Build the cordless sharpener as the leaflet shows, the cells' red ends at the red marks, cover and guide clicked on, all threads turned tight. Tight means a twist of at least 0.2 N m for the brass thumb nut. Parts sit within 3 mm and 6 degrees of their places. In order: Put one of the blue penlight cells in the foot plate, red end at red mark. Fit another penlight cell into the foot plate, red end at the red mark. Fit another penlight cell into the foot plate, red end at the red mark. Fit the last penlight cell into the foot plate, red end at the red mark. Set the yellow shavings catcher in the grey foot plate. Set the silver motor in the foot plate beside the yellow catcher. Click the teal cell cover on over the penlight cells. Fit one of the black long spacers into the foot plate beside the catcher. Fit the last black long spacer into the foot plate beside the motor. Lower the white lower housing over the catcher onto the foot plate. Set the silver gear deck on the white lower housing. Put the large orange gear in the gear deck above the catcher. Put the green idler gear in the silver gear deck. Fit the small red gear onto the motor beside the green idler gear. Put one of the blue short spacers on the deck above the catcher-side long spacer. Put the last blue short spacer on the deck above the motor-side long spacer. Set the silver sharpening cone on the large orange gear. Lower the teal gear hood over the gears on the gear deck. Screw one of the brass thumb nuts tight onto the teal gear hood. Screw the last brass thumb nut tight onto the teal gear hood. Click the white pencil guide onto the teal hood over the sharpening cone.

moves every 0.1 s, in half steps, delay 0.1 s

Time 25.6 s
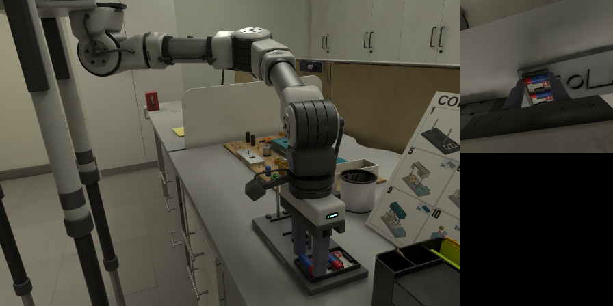C519 R526590362500600500467500594048e512506448

R500506500
hold
hold
R500502500501500502510
R500502500501500502506
hold
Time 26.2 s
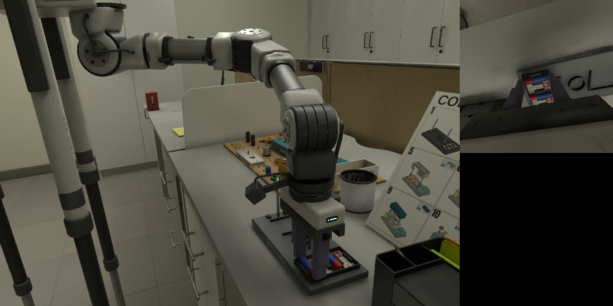C519 R526590362499600501467499594056e512506448

hold
R500494500
R500484500
R500462500
R500434500
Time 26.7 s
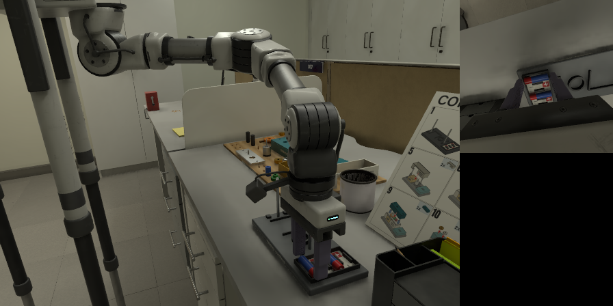C519 R526588362499600501467499594054e512504448

R502410510
R504400524
R512406554500498500510
R520424587
R527450613500496500500
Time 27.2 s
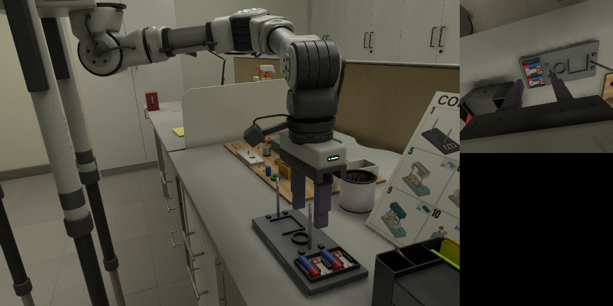C519 R528565370499600500466500594054e513491461

R528478625500496500500
R530494629500496500500
R530500631501496502500
R530500631501496502500
R530500631
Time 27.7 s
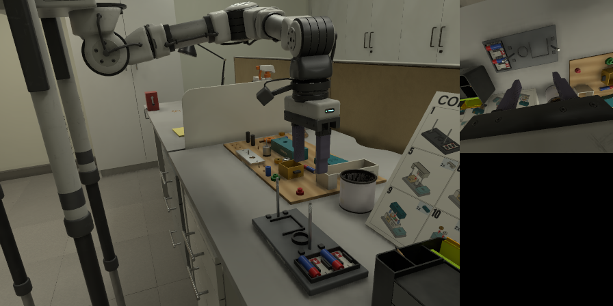C519 R536560403499600500463500593064e506488492

R530502631502496499500
R530504631
R530516631502496499500
R530536631501496502500
R530562631501496502500
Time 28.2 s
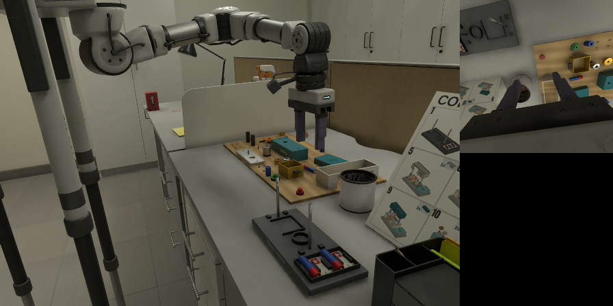C519 R544563438500600500460500592064e494489515

R531582628500496500500
R529588616502496499500
R522586597
R514568568500498500500
R506542534
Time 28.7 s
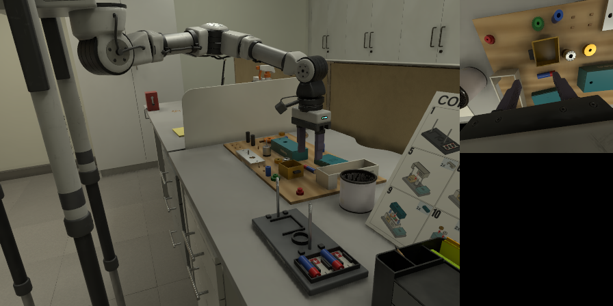C519 R551584468499600500457499590064e485500525

R503518512
hold
hold
hold
hold
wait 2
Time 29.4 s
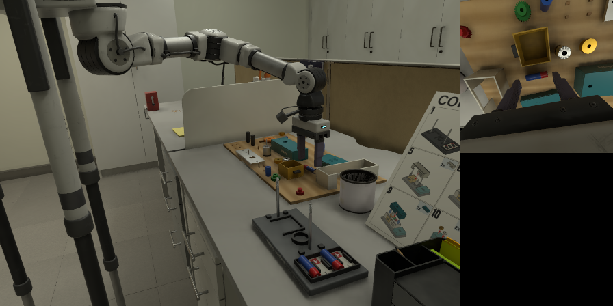C519 R552587471499600500457500590064e485501526

hold
R501508502
R503518501
R503522501
R500520500
R498512501
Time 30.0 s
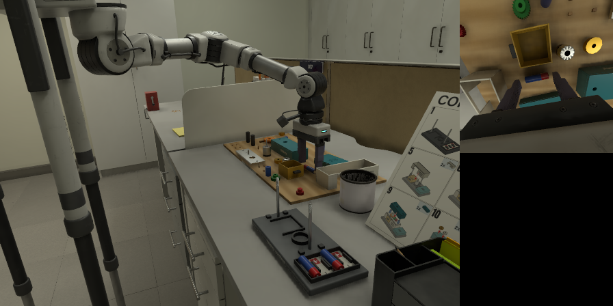C519 R552591471499600500457500590064e485503525

hold
hold
R500500500500500500481
hold
hold
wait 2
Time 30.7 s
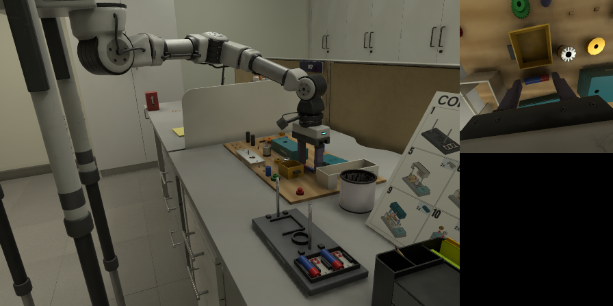C519 R552592471499600500457500590049e485504525

hold
hold
R500500500500500500495
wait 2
R500490500
R500478500
R500456500
R500440496e495474504
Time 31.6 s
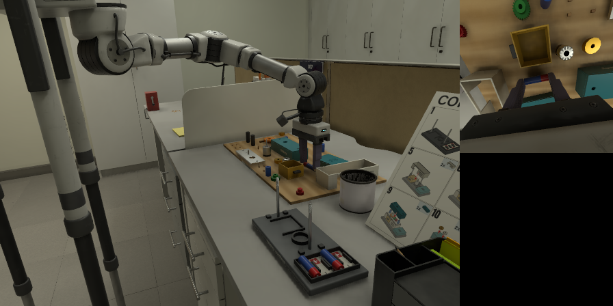C519 R552587471499600500457500590048e485501526

R499446478500502500500
R494466457
R493484423500502500500
R492496397500502500500
R489500378500504500500
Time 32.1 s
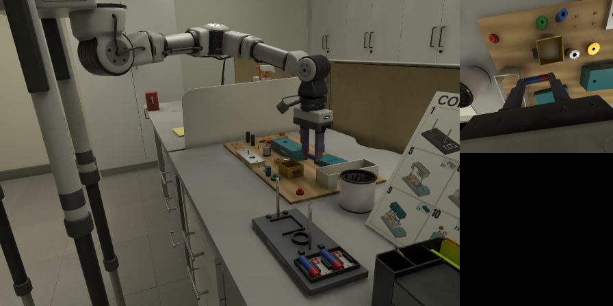C519 R550579456499600500458500591048e490498520

R489500374499504498500
R488500372499504498500
R488500372
R487500370498504501500
R487500370
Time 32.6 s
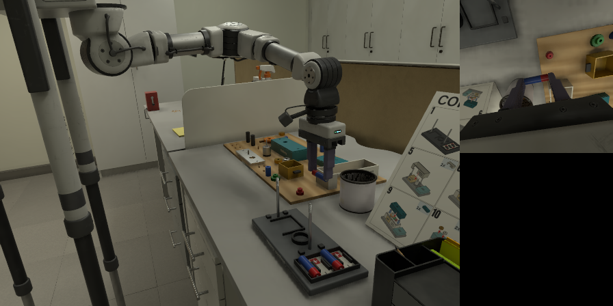C519 R547579422499600500462500592048e504499499

R488500372500504500500
R489500374499504498500
R488500372499504498500
R487500375
R488500377500504500500
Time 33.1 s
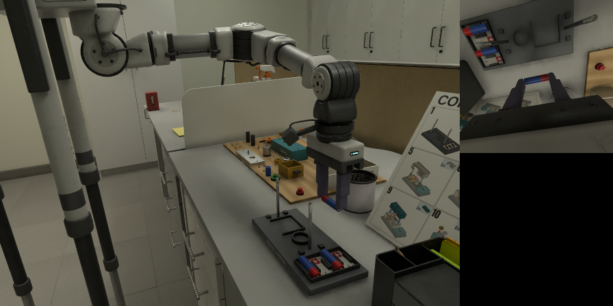C519 R544579388500600500464500593048e512501471

R489502385
R492514410
R493528440497502499500
R498532470
R500524489
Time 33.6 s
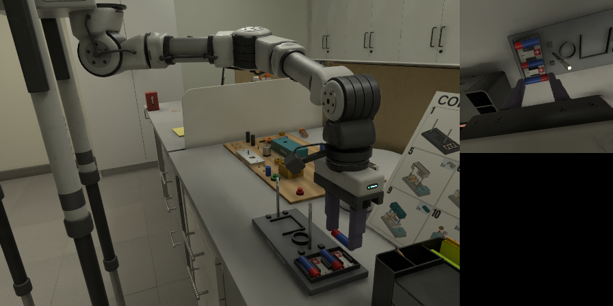C519 R542584367500600500467500594048e513506451

R501512497500500500500
R500504500
hold
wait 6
R500502500
R498504501
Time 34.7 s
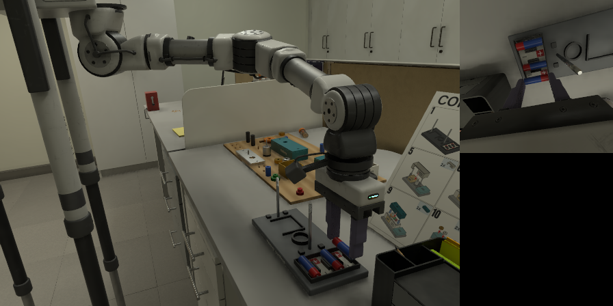C519 R542585367500600500467500594048e512507451

R498508501
R500508500
R500508500
R500506500
R500508500
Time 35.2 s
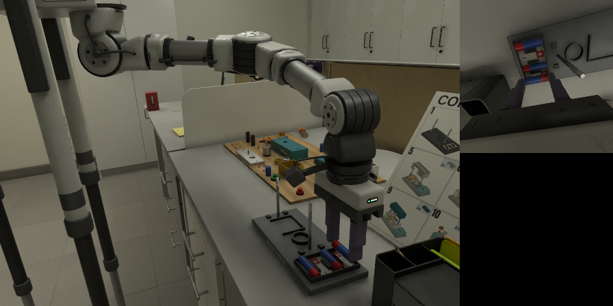C519 R542587367500600500467500594048e512508451

R500508500
R500508500
R500506500
R500508500
R500508500
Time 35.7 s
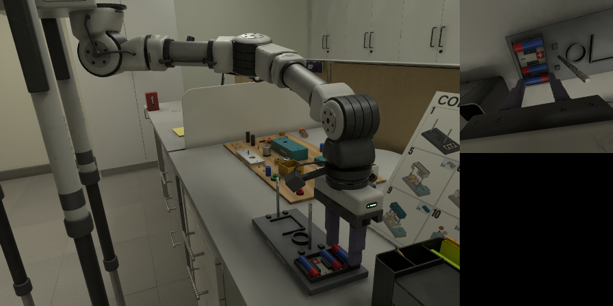C519 R542589367500600500467500594048e512509450

R500506500
hold
hold
R500502500500500500510
R500502500500500500506
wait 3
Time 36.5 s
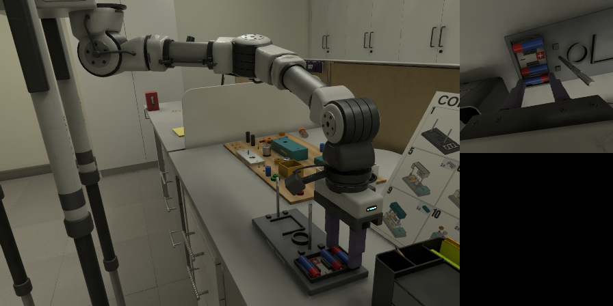C519 R542590367500600500467500594054e512509450

hold
R500492500
R500482500
R501468502
R501456506500498500500
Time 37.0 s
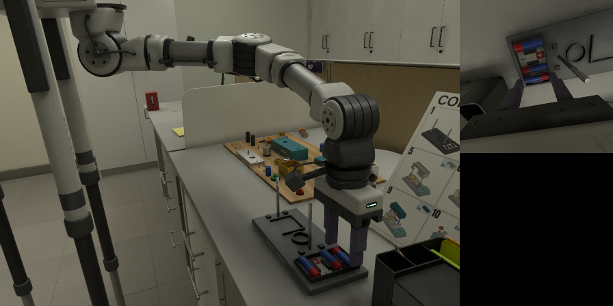C519 R542587367500600500467500594054e512507451

R501460523500492500500
R500478550500482500500
R503492582500470500510
R504498609500460500500
R504500625501452502500
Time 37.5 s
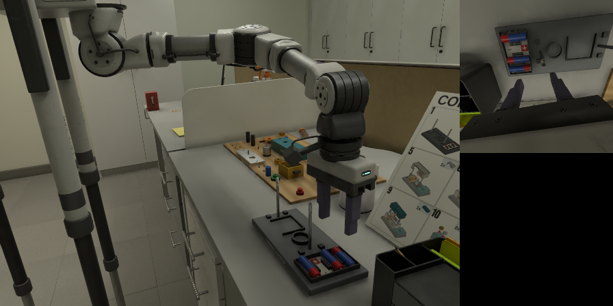C519 R542581384500600500448500585054e513502467

R503500632501450502500e484496618
R503502632501452502500
R503502632500452500500
R503500632500452500500
R503500632501452502500
